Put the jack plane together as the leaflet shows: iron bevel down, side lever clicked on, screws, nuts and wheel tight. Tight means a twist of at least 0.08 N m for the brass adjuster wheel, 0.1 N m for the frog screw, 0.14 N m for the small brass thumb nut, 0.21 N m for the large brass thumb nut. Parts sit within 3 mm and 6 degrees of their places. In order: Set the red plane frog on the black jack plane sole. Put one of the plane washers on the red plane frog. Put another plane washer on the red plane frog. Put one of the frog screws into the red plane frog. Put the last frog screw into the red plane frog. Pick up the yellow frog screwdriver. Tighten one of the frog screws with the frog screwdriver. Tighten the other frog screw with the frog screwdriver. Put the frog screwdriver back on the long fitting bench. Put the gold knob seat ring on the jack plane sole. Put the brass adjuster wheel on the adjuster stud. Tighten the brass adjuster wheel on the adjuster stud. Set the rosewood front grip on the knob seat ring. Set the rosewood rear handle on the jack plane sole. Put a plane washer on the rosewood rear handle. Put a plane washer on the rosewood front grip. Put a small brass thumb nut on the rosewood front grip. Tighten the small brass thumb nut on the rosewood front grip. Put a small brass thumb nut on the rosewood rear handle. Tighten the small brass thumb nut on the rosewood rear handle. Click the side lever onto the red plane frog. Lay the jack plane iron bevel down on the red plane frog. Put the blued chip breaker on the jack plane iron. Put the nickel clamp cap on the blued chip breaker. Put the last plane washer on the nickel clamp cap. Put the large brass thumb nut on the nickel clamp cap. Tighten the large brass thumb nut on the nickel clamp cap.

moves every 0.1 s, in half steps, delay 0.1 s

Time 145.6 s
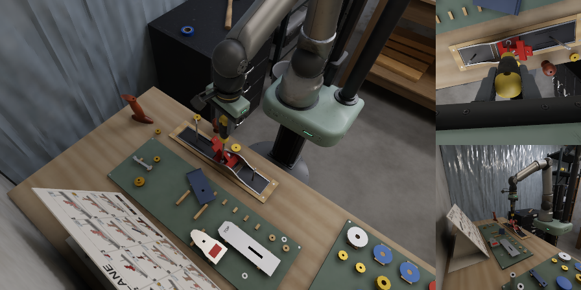C554 R511653376500600500425500566031e570556433

R498500498500398500500
R500500500500396500500
R500500498500396500500
R500500498500396502500
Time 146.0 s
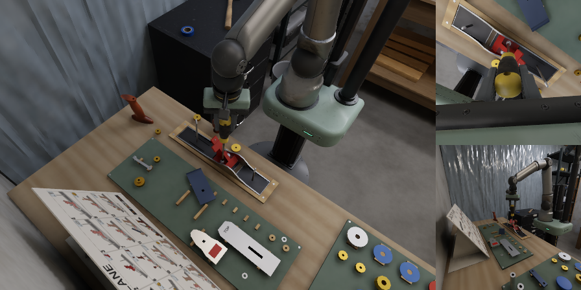C554 R511653376500600500400500491031e569556433

R500500500500396502500
R500500502500404500500
R500504500500442500500
R500506498500480500500
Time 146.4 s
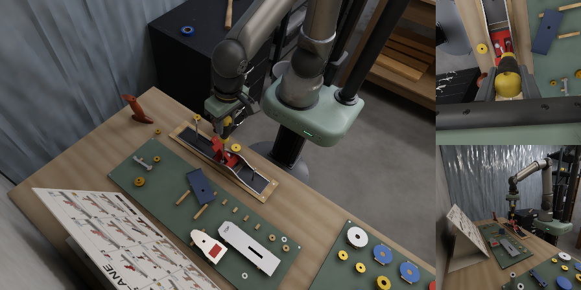C554 R511654376500600500435500424031e569556434

R498504502
R495502505
R493502505
R493502505
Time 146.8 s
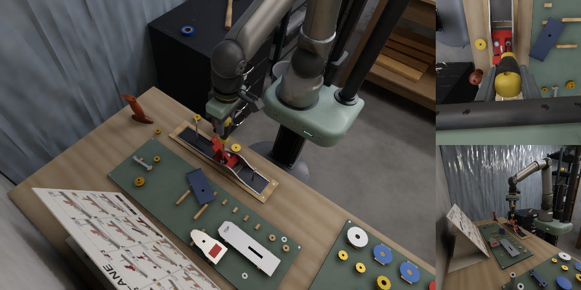C554 R510654376500600499443500418031e569556434

R493502505
hold
R500504500
R505506497
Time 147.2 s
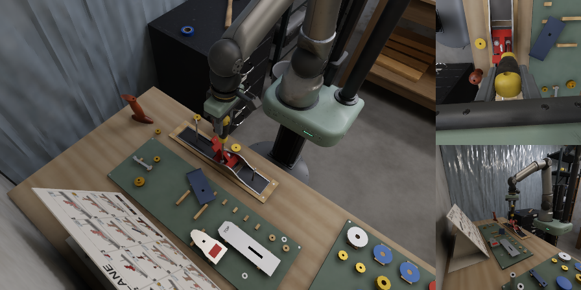C554 R510654377501600499442500418031e568556434

R505504497
hold
hold
R500502500500546500500
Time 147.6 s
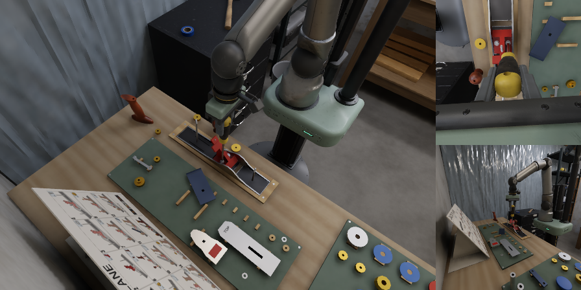C554 R510654376500600500442500418031e569556433

R502500500500592500500
R502500500500604500500
R502500500500604500500
R500500500498606500500
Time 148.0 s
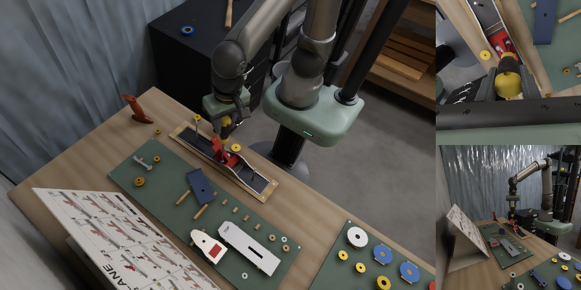C554 R511655376499600500408500461031e569556433

R502500500500606500500
R502500498500606500500
R500500500498606500500
R500500498498604500500
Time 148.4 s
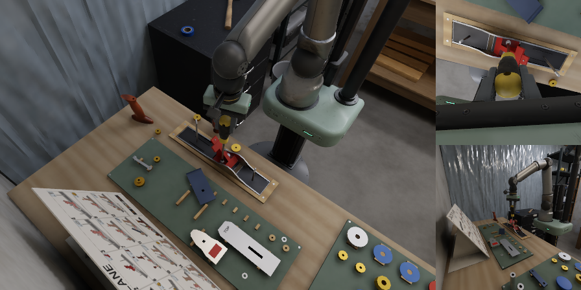C554 R511655376500600500408500540031e569556433

R500500498500604500500
R500500498500606500500
R500500498498606500500
R500500498500606500500
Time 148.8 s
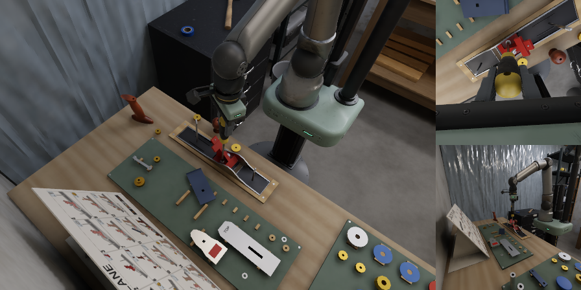C554 R511655376500600500466500594031e570556433

R500500498500604502500
R500500498500604502500
R498500498498596500500
R498494498500554500500
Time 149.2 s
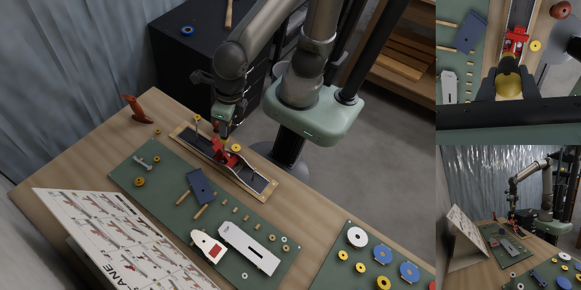C554 R511655376500600500545500589031e570556432

R500490500500502502500
R500492502498452502500
R500498502500414500500
R502500500502398500500
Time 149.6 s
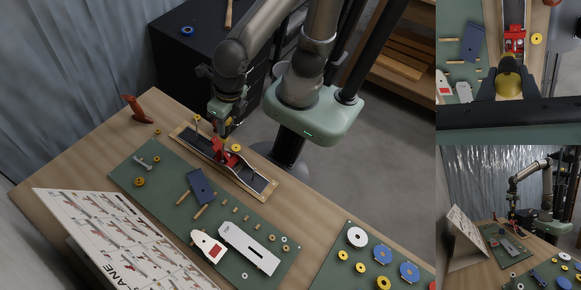C554 R511653376499600499551501586031e570556433

R502500502500398500500
R499500504500398500500
R500500502502396500500
R500500502502396500500
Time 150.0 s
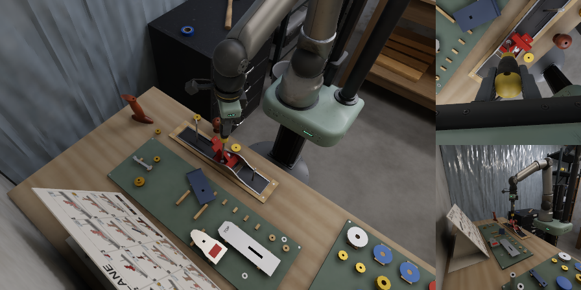C554 R511653376500600499475500597031e570556434

R498500500500398500500
R498500500500398500500
R498500500500396500500
R498500500500396500500
